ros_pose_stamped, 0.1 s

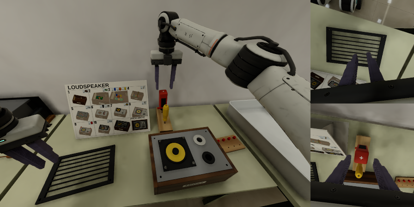R 604 -152 1037, -1 0 -100, -9 -100 0, 61. L 360 299 950, 0 0 -100, -33 95 0, 24. Base. Camera 154 -16 1307, 76 -15 -63, -19 -98 0
right_pose: {position: {x: 0.6044, y: -0.1517, z: 1.0369}, orientation: {x: -0.999, y: 0.044, z: 0.007, w: 0.002}}
right_gripper: {position: 0.0614}
left_pose: {position: {x: 0.3599, y: 0.2989, z: 0.9503}, orientation: {x: 0.165, y: -0.986, z: -0.001, w: 0.000}}
left_gripper: {position: 0.0243}
base: {forward: 0.0000, left: 0.0000, turn_left: 0.000}

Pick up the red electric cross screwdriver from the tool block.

right_pose: {position: {x: 0.6072, y: -0.1523, z: 1.0329}, orientation: {x: -0.999, y: 0.044, z: 0.002, w: 0.000}}
left_pose: {position: {x: 0.3598, y: 0.2987, z: 0.9504}, orientation: {x: 0.165, y: -0.986, z: 0.000, w: 0.000}}
base: {forward: 0.0001, left: 0.0000, turn_left: 0.000}
